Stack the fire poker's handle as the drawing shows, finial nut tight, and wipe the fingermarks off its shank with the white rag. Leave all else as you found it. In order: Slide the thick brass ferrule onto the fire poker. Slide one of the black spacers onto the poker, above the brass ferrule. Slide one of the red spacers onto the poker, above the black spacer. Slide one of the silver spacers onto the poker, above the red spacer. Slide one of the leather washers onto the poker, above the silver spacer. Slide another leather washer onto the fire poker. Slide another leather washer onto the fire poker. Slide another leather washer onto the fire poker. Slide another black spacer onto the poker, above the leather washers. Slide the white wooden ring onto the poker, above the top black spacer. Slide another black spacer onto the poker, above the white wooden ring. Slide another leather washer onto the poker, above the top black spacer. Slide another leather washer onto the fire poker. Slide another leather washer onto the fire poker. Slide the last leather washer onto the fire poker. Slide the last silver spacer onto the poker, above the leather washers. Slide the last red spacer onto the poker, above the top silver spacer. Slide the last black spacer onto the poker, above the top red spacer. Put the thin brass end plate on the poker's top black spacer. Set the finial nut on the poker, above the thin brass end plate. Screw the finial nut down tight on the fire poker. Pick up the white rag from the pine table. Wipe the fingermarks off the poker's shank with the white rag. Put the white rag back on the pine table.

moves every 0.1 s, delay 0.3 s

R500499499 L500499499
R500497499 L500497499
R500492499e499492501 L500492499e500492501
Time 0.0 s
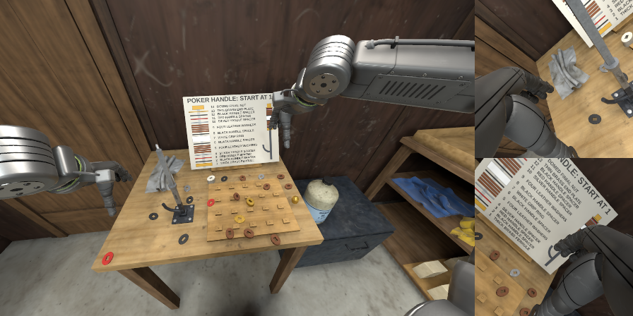C539 R529555346500600500480500598081t513490603i518589604m503590605r489590602l476588586e600516287 L431573311500600500520500402081t513510603i518411604m503410605r489410602l476412586e377526239

R501484499e500484501 L500484499e500484501
R501475499e500476500 L501475499e500475501
R501467499e499472500 L501467499e501471500
R500466499e499471500 L501466499e501471500
R500468499e499471500 L500468499e500472500
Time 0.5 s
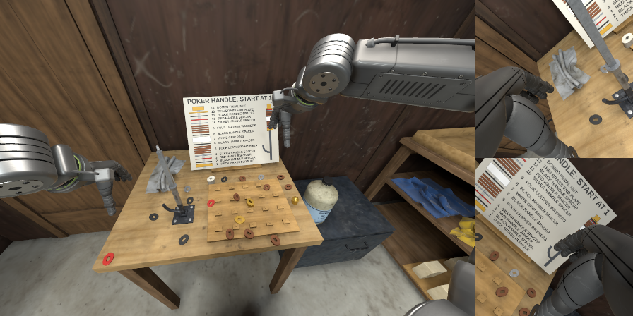C539 R529555346500600500480500598081t513490603i518589604m503590605r489590602l476588586e600515287 L431573311500600500520500402081t513510603i518411604m503410605r489410602l476412586e377526238

R500471499e499472501 L500471499e500472501
R500471499e500472501 L500472499e500472501
R500471498e500472501 L500472499e500471501
R500470498e500471500 L500470499e500471500
